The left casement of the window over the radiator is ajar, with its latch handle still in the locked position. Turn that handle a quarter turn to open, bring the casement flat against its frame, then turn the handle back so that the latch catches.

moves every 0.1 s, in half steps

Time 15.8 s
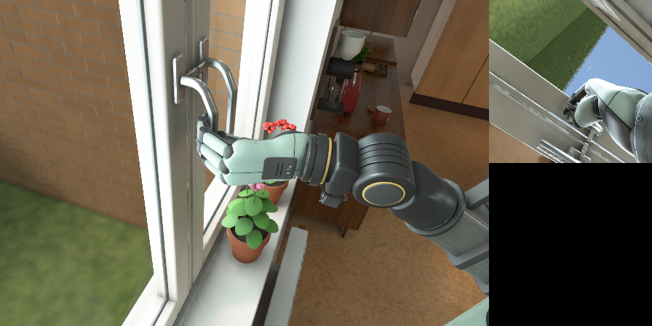C539 R495559347431499573427503432000t517551620i525556626m505544623r488549619e572568328

R506498502i497502500
Rt499499500r500501500
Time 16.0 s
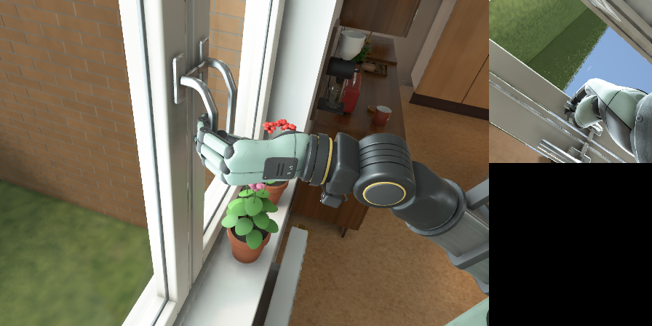C539 R495560347431499573427503431000t516550620i523558626m504546624r488551620e572568328

R503498503t499498500i499500499m500501499r500501500
R504498501500500500500t499496500i499501499m500503499r500503500
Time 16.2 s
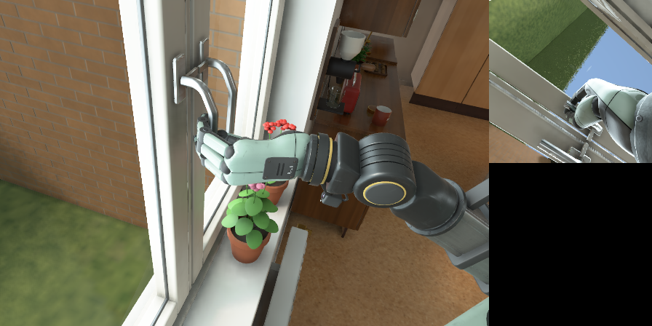C539 R495560347431499573427503431000t516550620i523559626m504546623r488551620e572568328

R507498498t499489502i499504500m499511501r500508501
R512498491t499482504i500507500m499519502r500510501
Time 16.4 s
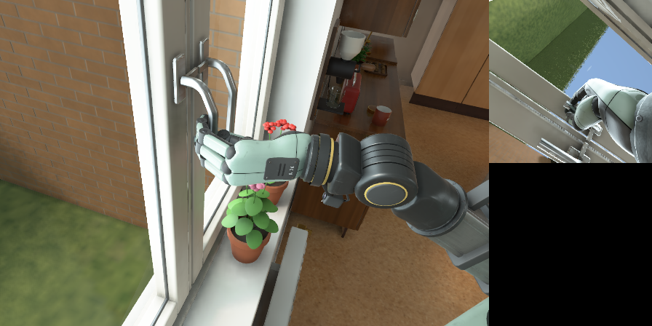C539 R496559346431499573427503432000t516545621i522561626m504552623r488556620e572568328

R517500487t498478504i499510500m500524502r499514502
R527500478t499481503i499511500r499514501
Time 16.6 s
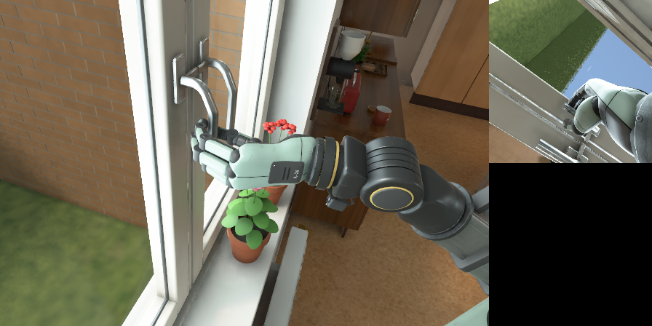C539 R497560345431499573427503431021t515532624i522567626m504567624r488564621e573568327

R538500465t500484501i499511500m501511501r500513501
R558498444t500489501i500508500m500506501r500511500
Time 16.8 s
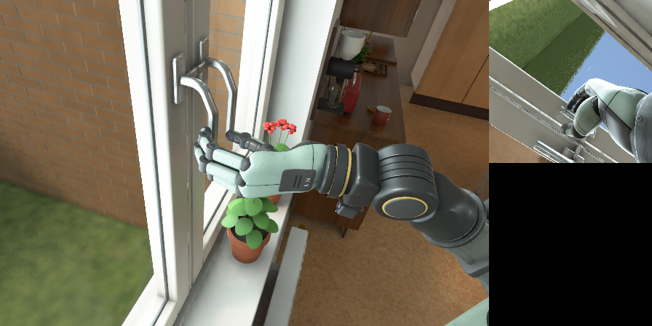C539 R501560341431499573427503431036t515522624i521574626m504573625r488572622e576569325

R574498429t500494500i500504500r500506500
R587498423i500500499r500502500
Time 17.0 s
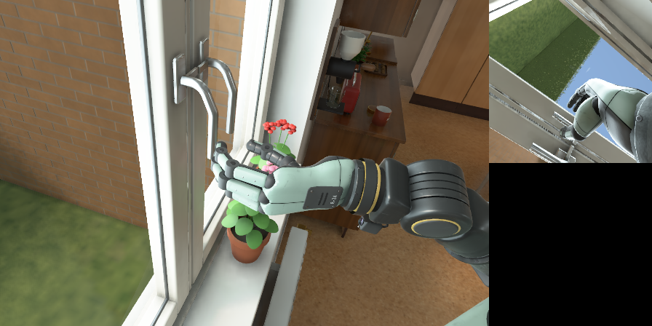C539 R508560334431499573427503431042t515519625i521576626m504575625r487577622e582569320

R588498425i500499500
R577496440
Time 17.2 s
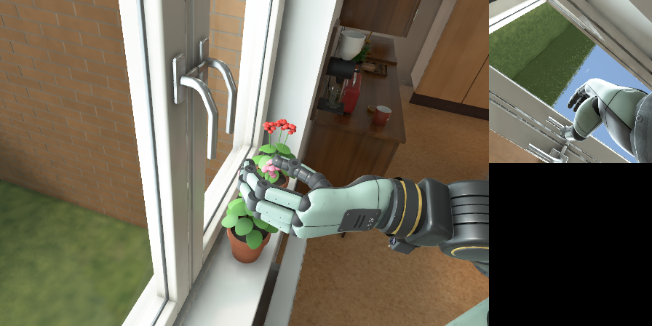C539 R516560327431499573427503431042t515518624i521575625m504575625r488576622e590570314

R560498456
R534498476
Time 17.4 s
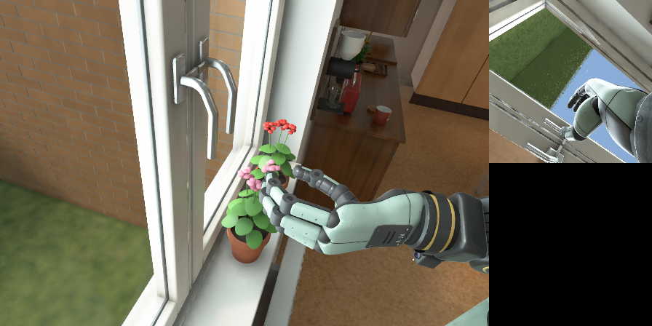C539 R521560323431499573427503431042t515518624i521575626m504575625r488576622e595570310

R515498493
hold
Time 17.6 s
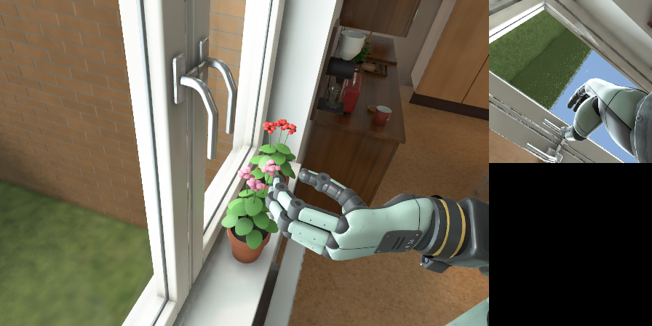C539 R522560322431499573427503431042t515518624i521575626m504575625r488576622e597571309

hold
hold
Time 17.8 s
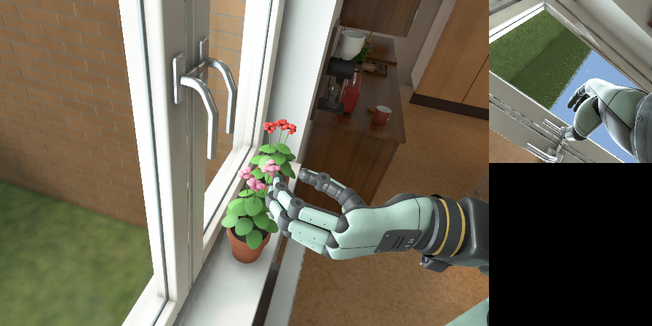C539 R522560322431499573427503431042t515518624i521575626m504575625r488576622e597571309

hold
hold
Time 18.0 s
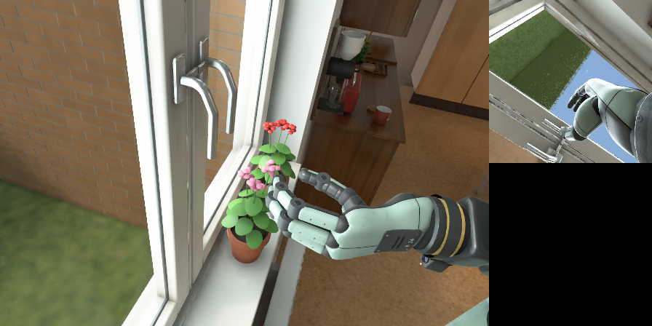C539 R522560322431499573427503431042t515518624i521575626m504575625r488576622e597571309

hold
hold
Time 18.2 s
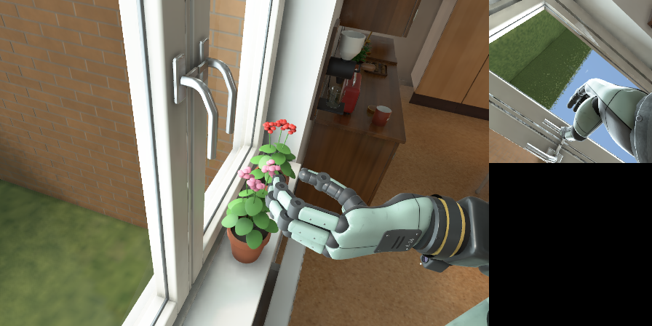C539 R522560322431499573427503431042t515518624i521575626m504575625r488576622e597571309

hold
hold
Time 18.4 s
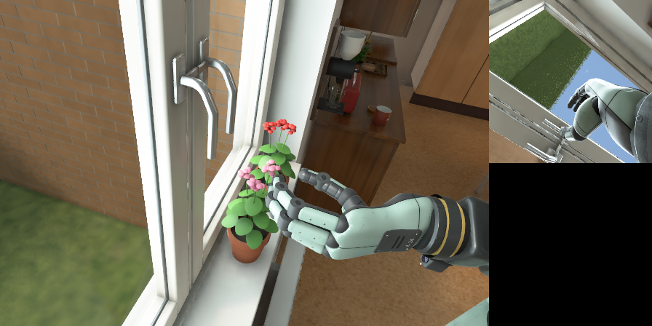C539 R522560322431499573427503431042t515518624i521575626m504575625r488576622e597571309

hold
hold
